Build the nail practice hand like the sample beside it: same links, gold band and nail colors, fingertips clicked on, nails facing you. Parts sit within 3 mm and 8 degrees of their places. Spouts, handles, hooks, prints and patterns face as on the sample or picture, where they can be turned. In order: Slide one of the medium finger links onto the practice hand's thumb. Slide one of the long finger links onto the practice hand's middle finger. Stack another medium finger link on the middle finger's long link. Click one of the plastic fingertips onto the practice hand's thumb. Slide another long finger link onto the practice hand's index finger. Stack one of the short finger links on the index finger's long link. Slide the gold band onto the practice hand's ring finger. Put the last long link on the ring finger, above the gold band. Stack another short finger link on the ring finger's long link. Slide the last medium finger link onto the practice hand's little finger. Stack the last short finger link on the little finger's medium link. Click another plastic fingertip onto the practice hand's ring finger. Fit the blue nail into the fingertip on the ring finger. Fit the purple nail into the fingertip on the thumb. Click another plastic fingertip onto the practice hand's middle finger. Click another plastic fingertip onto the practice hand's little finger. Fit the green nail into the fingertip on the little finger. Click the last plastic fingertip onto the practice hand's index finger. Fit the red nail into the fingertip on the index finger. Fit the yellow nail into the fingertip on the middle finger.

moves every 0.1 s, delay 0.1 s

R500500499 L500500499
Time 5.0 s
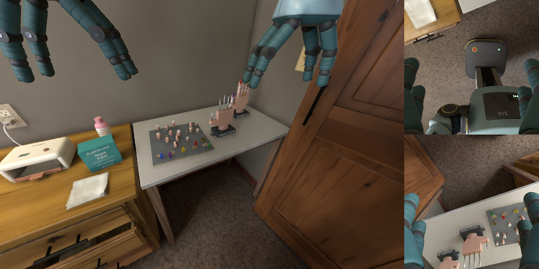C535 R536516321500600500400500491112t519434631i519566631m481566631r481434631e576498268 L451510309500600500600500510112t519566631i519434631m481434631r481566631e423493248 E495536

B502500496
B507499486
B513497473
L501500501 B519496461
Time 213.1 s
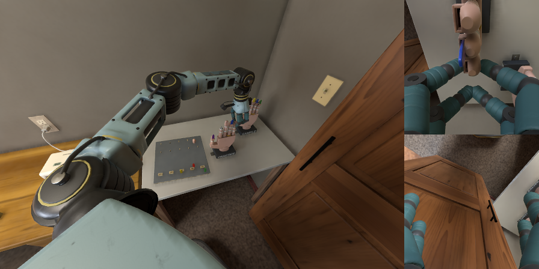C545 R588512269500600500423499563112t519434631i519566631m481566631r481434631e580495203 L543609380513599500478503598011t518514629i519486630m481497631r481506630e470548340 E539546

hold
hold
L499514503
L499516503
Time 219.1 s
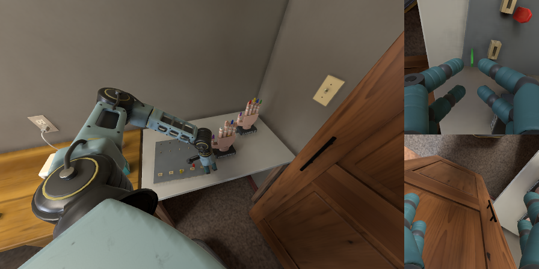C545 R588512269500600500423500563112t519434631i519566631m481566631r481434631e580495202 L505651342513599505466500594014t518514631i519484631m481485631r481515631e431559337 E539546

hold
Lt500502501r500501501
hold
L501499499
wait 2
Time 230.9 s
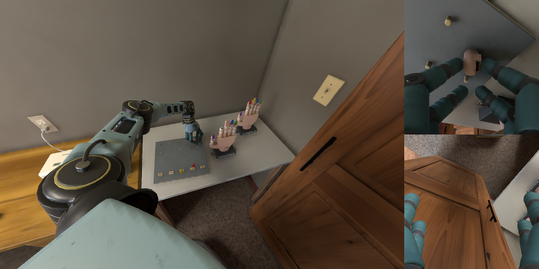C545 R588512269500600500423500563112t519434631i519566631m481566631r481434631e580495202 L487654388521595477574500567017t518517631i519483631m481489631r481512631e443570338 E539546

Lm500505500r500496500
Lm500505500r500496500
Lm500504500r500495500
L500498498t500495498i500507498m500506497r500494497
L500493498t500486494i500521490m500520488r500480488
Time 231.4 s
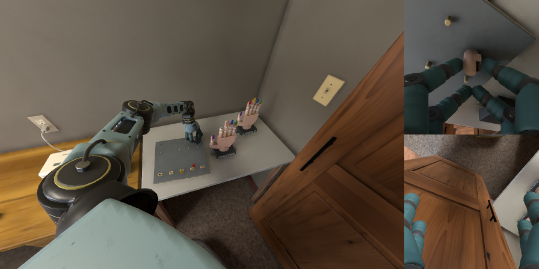C545 R588512269500600500423500563112t519434631i519566631m481566631r481434631e580495202 L487654388521595477574500567018t518517631i519483631m481494631r481508631e443570338 E539546

L500485498500501500500t500478489i500533481m500531478r500470478
L503472496500508500500t500477488i500534478m500532475r500468476
L508461493500518500500i500534479m500532476
L513456488500530500500r500469477
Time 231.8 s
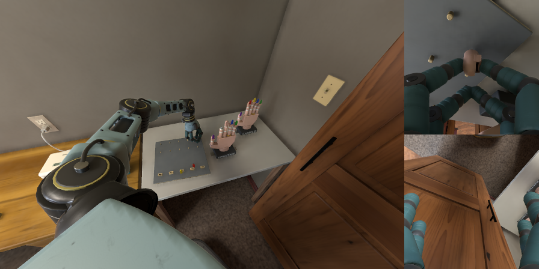C545 R588512269500600500423500563112t519434631i519566631m481566631r481434631e580495202 L488650388520595477576500566012t518514629i519486630m481495630r481505630e441567338 E539546

L516454486500538500500
L519454485500543500500
L520454485500546501500
L520455485500547501500
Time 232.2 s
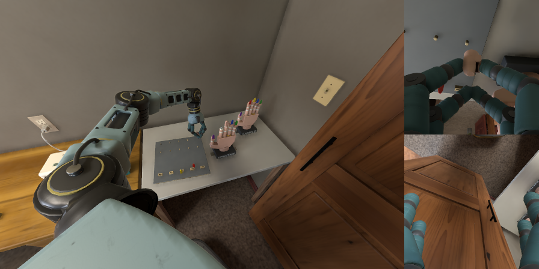C545 R588512269500600500423500563112t519434631i519566631m481566631r481434631e580495202 L492634384510595471595499530012t518514629i519486630m481496630r481505630e443561340 E539546

L520455485500546501500e523479504
L520455486499546500500
L520455487499546500500
L521455487499546500500
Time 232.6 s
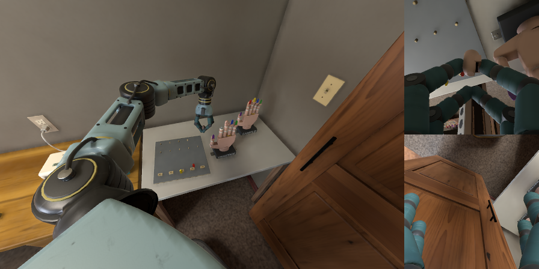C545 R588512269500600500423500563112t519434631i519566631m481566631r481434631e580495202 L499619379492595471597500475012t518514629i519486630m481496630r481505630e450554341 E539546

L521456488500546501500
L523457488500546501500
L524460488500545501500
L526465487500540500500
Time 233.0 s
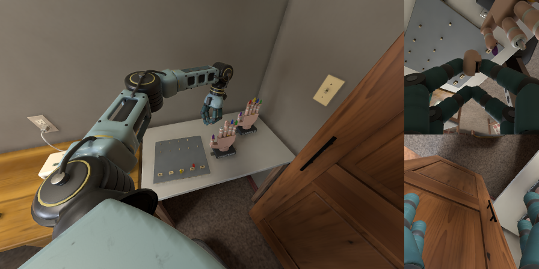C545 R588512269500600500423500563112t519434631i519566631m481566631r481434631e580495202 L506603376478595479568500427012t518514629i519486630m481496630r481505630e457548341 E539546

L525471487500534500500
L520485489500523500500t500479490
L514500492500513500500
L507512496
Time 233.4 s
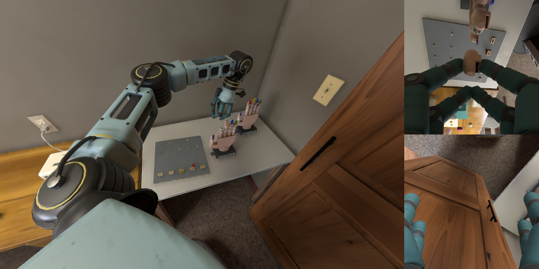C545 R588512269500600500423500563112t519434631i519566631m481566631r481434631e579495202 L514593372471595491532501405012t518514629i519486630m481496630r481505630e463543339 E539546

L502518498
L500515499
L499508499
hold
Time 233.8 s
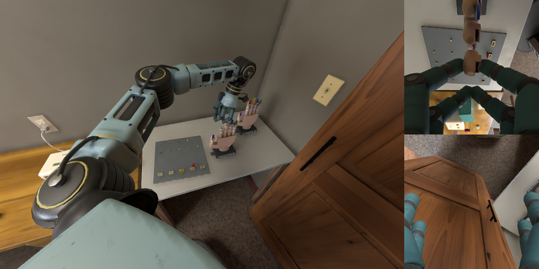C545 R588512269500600500423500563112t519434631i519566631m481566631r481434631e580495202 L516598371470595492527500404012t518514629i519486630m481496630r481505630e464545339 E539546

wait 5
L499500499
hold
hold
L499505498501497501500
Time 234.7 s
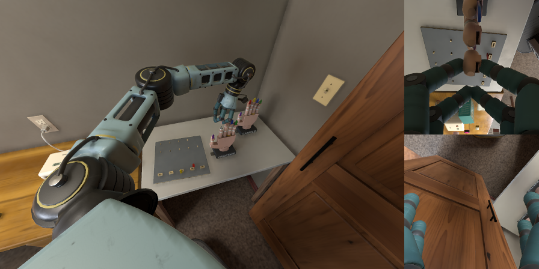C545 R588512269500600500423500563112t519434631i519566631m481566631r481434631e580495202 L516599371471595492528500404012t518514629i519486630m481496630r481505630e464545340 E539546

L499511498502495501500
L499515497502495501500
L499515498501496501500
L499513499
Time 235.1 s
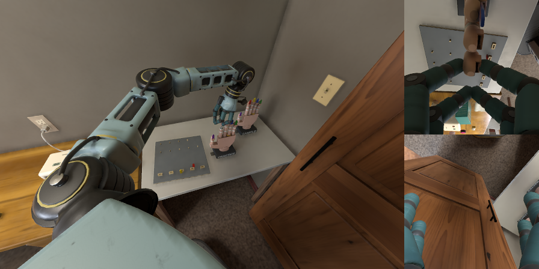C545 R588512269500600500423500563112t519434631i519566631m481566631r481434631e580495202 L516602371470595492532502405012t518514629i519486630m481496630r481505630e464546340 E539546

L499511500
L499512501
L499514502
L499515503
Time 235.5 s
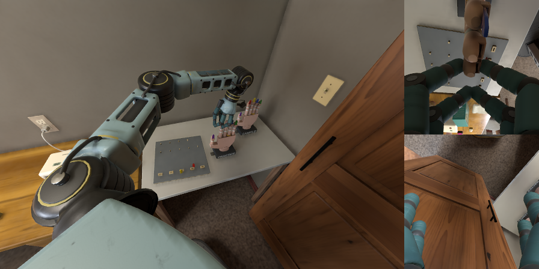C545 R588512269500600500423500563112t519434631i519566631m481566631r481434631e580495203 L516605372470595492534503406012t518514629i519486630m481496630r481505630e465548340 E539546

L499517503
L499517503
hold
hold
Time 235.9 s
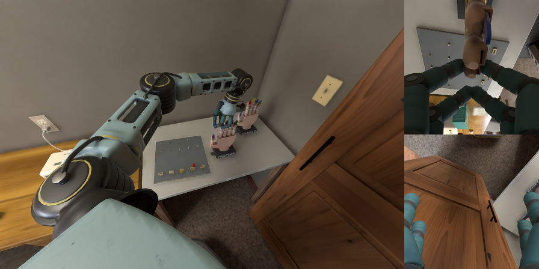C545 R588512269500600500423499563112t519434631i519566631m481566631r481434631e580495204 L517607373471595492534503406012t517515629i519487629m481496630r481505630e466549341 E539546

L499512503
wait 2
L499508501
L499504500
L499500499
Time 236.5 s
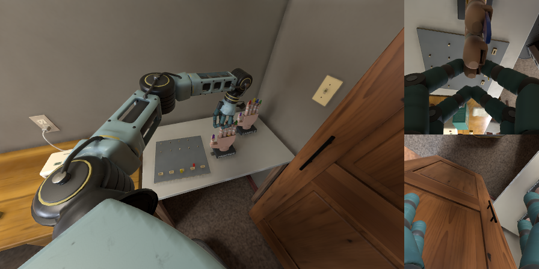C545 R588512269500600500423499563112t519434631i519566631m481566631r481434631e580495204 L517607373471595492534503406012t517515629i519487629m481496630r481505630e466549341 E539546

L499497498
L499496498
hold
hold
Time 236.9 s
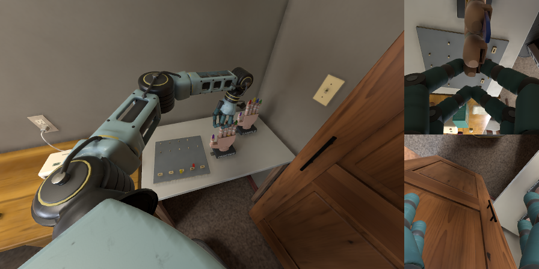C545 R588512269499600500423500563112t519434631i519566631m481566631r481434631e580495203 L516606371470595492533502406012t518515629i519487630m481496630r481505630e465548340 E539546

hold
L499499498t500488496i500518492m500517490r500483491
L500500498t500501500i500501500m500499500r500499500
Lt500502500i500498500m500498500r500502500
L499499498t500504500i500496500m500496500r500504500
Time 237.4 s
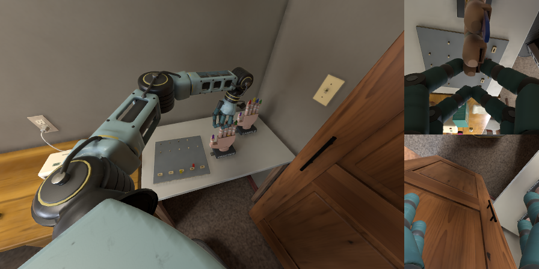C545 R588512268500600500423500563112t519434631i519566631m481566631r481434631e579495202 L516606371469595492534503406015t518516630i519485630m481494630r481506630e464548340 E539546

L499494498t500508500i500493500m500488500r500513500
L499486499t500508501i500492500m500486500r500513500
L499476499t500503501i500495500r500512500
L498470498500501500500i500499500r500507500
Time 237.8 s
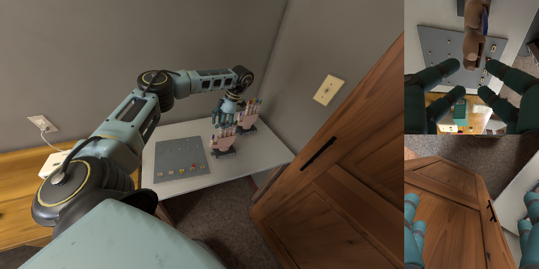C545 R588512268500600500423500563112t519434631i519566631m481566631r481434631e580495202 L516603371470595492534502406029t518524630i519478630m481483631r481517630e464548340 E539546

L495474496
L491484493500502499500t501499500m500498500
L486500489500503498500e480496502
L480514485500505497500i500500501
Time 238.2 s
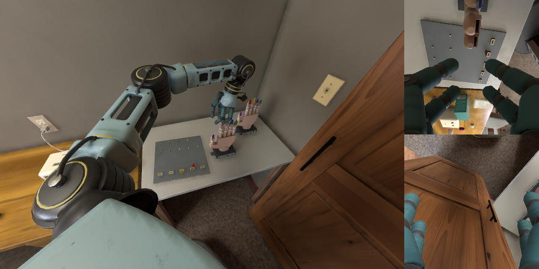C545 R588512269499600500423500563112t519434631i519566631m481566631r481434631e579495202 L514596370470595492532502405028t518522631i519478630m481478631r481522631e462544340 E539546

L473528481500507497500
L468538478500508496500
L465545476500509495500
L465548476500510495500
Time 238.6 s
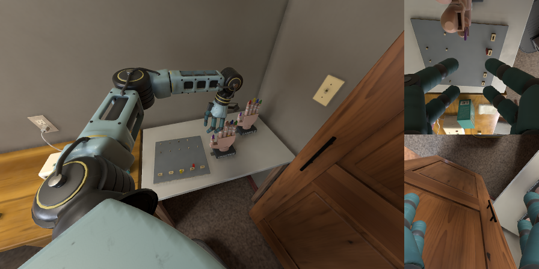C545 R588512269499600500423500563112t519434631i519566631m481566631r481434631e580495202 L505606364474596496524502403028t519522631i519478631m481478631r481522631e449546340 E539546

L465550476500510495500
L466550477500510495500
L466550477499510495500
L467549477499510495500
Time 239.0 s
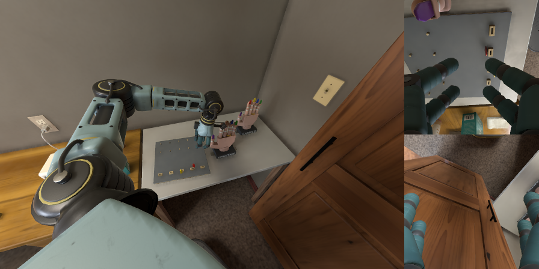C545 R588512269499600500423500563112t519434631i519566631m481566631r481434631e580495202 L493624356479598499512501401028t519522631i519478631m481478631r481522631e434553338 E539546

L469549478499509495500
L472547480499508495500
L479539485500506497500
L487529491
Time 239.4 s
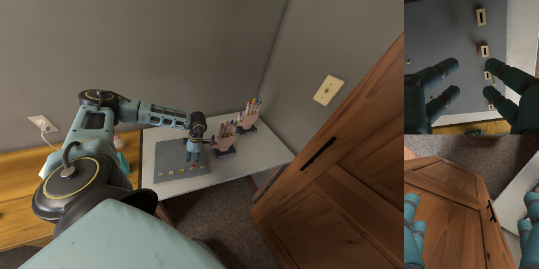C545 R588512269499600500423500563112t519434631i519566631m481566631r481434631e580495202 L483641349485599500501500400028t519522631i519478631m481478631r481522631e423558334 E539546

L494517495500502499500
hold
hold
hold
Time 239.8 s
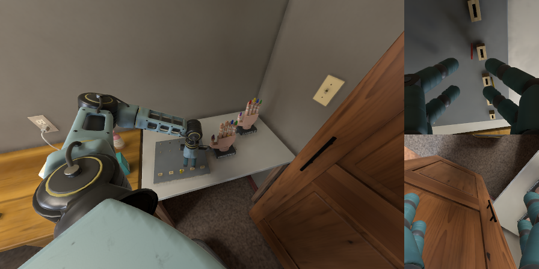C545 R588512269500600500423500563112t519434631i519566631m481566631r481434631e580495202 L481647347486599500499500400028t519522631i519478631m481478631r481522631e421560332 E539546

hold
L501506498500497500500t500496501i500506500m500504501r500496501
L502512498500495500500e508502504
L502511498t500496500m500504500e508501504
L501506499t500495500i500505500m500506500r500495500
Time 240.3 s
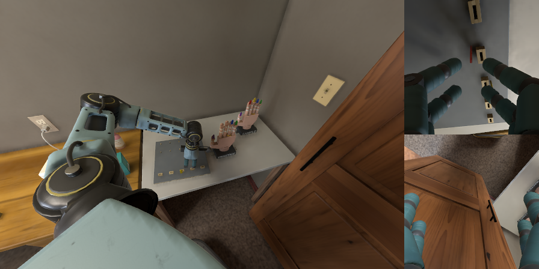C545 R588512269500600500423500563112t519434631i519566631m481566631r481434631e580495202 L481650347486599499502499400021t519519632i519482631m481481631r481519631e422560333 E539546

L500501499501499500500t500495498i500506498m500506498r500494498
Lt500489495i500517493m500517493r500483493
Lt500496499i500506498m500505498r500494498
Lt500493497i500512495m500512495r500488495
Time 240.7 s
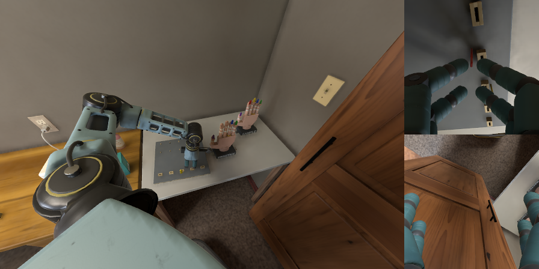C545 R588512269500600500423500563112t519434631i519566631m481566631r481434631e580495202 L481651347486599500503500400002t519511629i519492628m481491628r481509628e423560333 E539546

L500500499t500503503i500498503m500498503r500502503
L500501499t500506502i500496503
L500502499i500493503m500498503r500502503
Lm500501502r500499502
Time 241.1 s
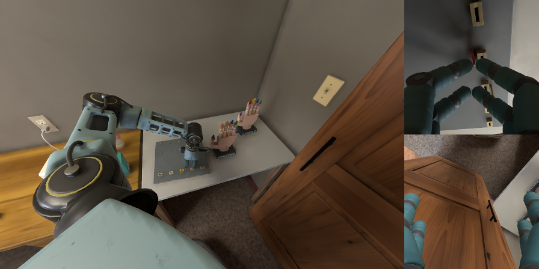C545 R588513269500600500423500563112t519434631i519566631m481566631r481434631e580495202 L481651347486599500503500400005t519513630i519492630m481491630r481509630e423560333 E539546

Li500496501m500503501r500497501
Lm500504500r500496500
Lt500498500i500503499m500503499r500497499
Lt500492497i500513495m500512494r500488494
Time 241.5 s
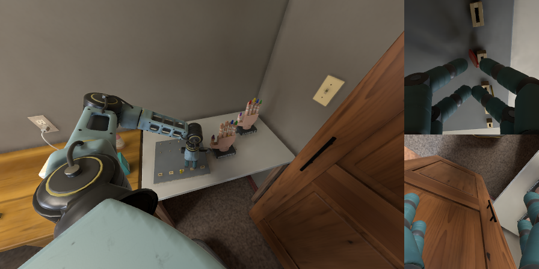C545 R588512269500600500423500563112t519434631i519566631m481566631r481434631e580495202 L481652347486599500503500400012t519516631i519488631m481493631r481507631e423560333 E539546

Lt500496500i500505500m500503500r500497500
Lt500497501
L500496499t500501501i500498501m500503499r500497499
L500490499t500493497i500510495m500514493r500486493
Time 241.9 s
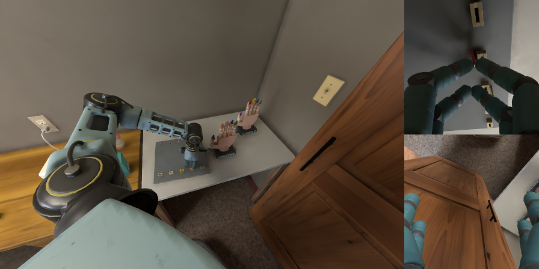C545 R588512269500600500423500563112t519434631i519566631m481566631r481434631e580495202 L481652347486599500503500400002t519512631i519493630m481493632r481507632e423560333 E539546

L502480500t500487494i500520489m500523487r500477487
L505468503500499500500t500485493i500522488m500525485r500474485
L512458507500497500500t500487494i500520489
L520451512500495500500i500519489
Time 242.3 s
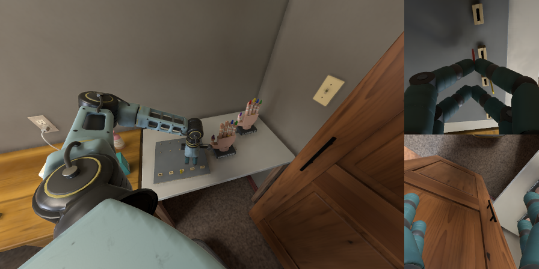C545 R588512269500600500423500563112t519434631i519566631m481566631r481434631e580495202 L482644348486599500504500400000t519509630i519496629m481495631r481505631e421559333 E539546

L527447516500494500500
L531445519500494500500
L532445520500494501500e528482511
L533446520500493501500
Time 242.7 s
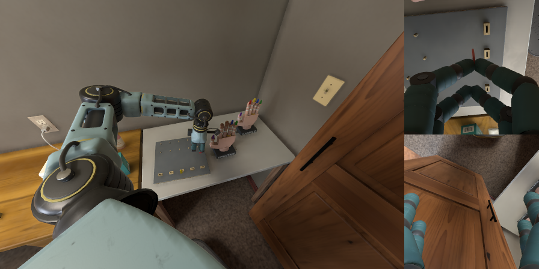C545 R588513269500600500423500563112t519434631i519566631m481566631r481434631e580495202 L491626354486599499511500401000t519509630i519496629m481495631r481505631e425555335 E539546

L533446519500493500500
L533446519500493500500
L532446519500494500500
L531447519500494500500
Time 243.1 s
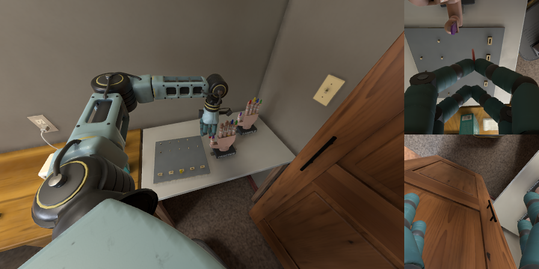C545 R588512269500600500423500563112t519434631i519566631m481566631r481434631e580495202 L503607361486599497519500402000t519509630i519496629m481495631r481505631e436548338 E539546

L529453517500494500500
L525463515501495500500
L520477512501496500500
L516490509
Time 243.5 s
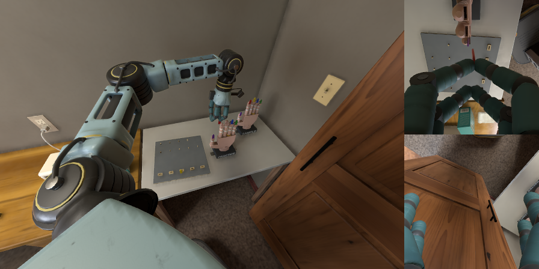C545 R588512269500600500423500563112t519434631i519566631m481566631r481434631e579495202 L512591368486599496526500403000t519509630i519496629m481495631r481505631e448543340 E539546

L511503506
L506513503
L502515501
hold
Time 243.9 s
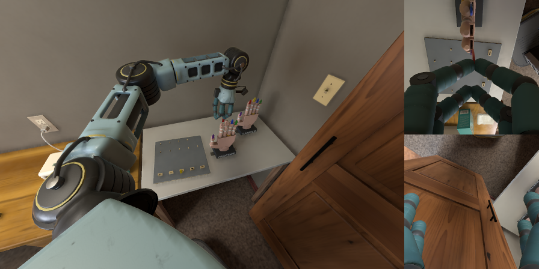C545 R588512269500600500423500563112t519434631i519566631m481566631r481434631e579495202 L516593370486599496527500404000t519509630i519496629m481495631r481505631e454542340 E539546

L499505499500499500500
hold
hold
L500499499
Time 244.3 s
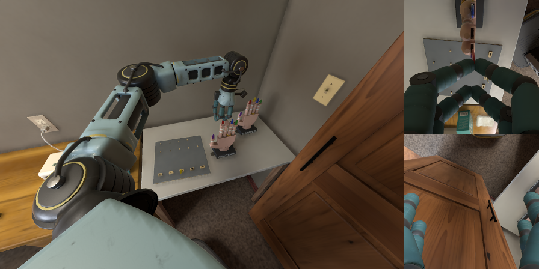C545 R588512269500600500423500563112t519434631i519566631m481566631r481434631e580495202 L516595370486599496528500404000t519509630i519496629m481495631r481505631e454544340 E539546

hold
L499502500498501498500
L498506501497501497500
L497509501497500498500
L498510500498500499500
L499510499
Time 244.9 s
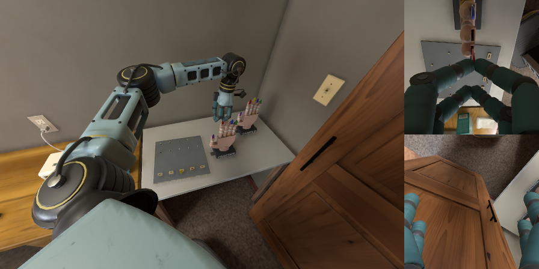C545 R588512269500600500423500563112t519434631i519566631m481566631r481434631e580495202 L516596371488599493527497404000t519509630i519496629m481495631r481505631e453545340 E539546

L500510499
L500510500
L500509501
L499507501
